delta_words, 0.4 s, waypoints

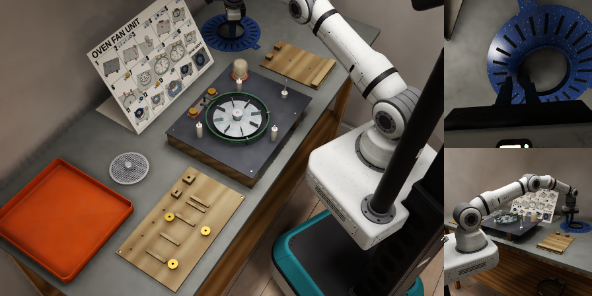R 40 1128 1433, 0 100 0, -8 0 100, 20. Base. Camera 1170, 0 79 61, 100 0 0

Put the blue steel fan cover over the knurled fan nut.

R left 1 down 27 near 2 tipaway 0 B500500500
